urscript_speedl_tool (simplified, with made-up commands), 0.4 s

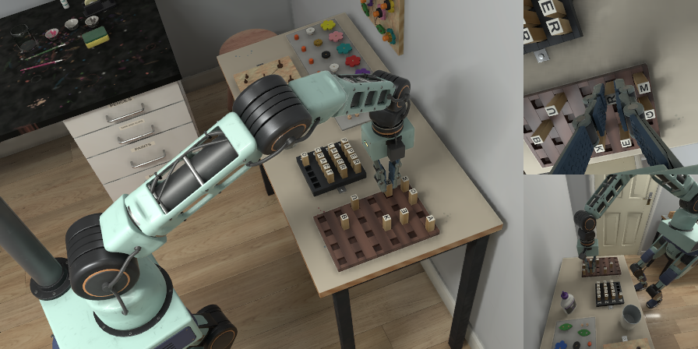R 107 1065 820, -1 100 -1, 95 1 30, 13. Base. Camera 1126, -13 76 63, 99 17 0

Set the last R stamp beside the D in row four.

speedl(in_tool([0.046, -0.049, -0.112, 0.00, 0.01, 1.03]), a=5)
rq_move(242)
set_base([0.000, 0.000, 0.000])
